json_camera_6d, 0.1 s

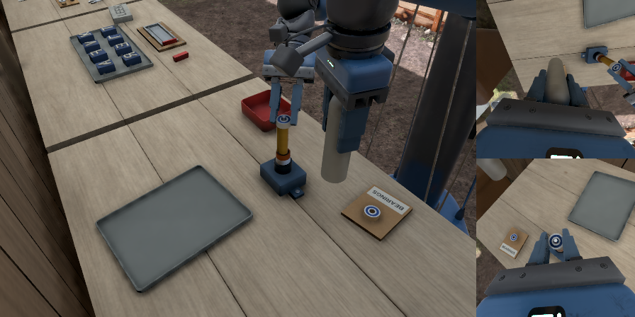R 87 -77 703, -12 99 -2, -97 -11 23, 28. L 138 -36 500, 7 73 68, -23 -65 72, 37. Base. Camera 591, -7 -74 -67
{"right": {"position": [0.087, -0.077, 0.703], "rotation": [-0.224, -0.042, -0.974, -0.968, -0.110, 0.227], "gripper": 0.028}, "left": {"position": [0.138, -0.036, 0.500], "rotation": [-0.970, 0.208, -0.124, -0.232, -0.650, 0.724], "gripper": 0.037}, "base": [0.000, 0.000, 0.000]}

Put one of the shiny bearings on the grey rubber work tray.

{"right": {"position": [0.085, -0.098, 0.685], "rotation": [-0.220, -0.055, -0.974, -0.968, -0.112, 0.225], "gripper": 0.000}, "left": {"position": [0.140, -0.039, 0.499], "rotation": [-0.970, 0.207, -0.125, -0.232, -0.649, 0.725], "gripper": 0.028}, "base": [0.000, 0.000, 0.000]}
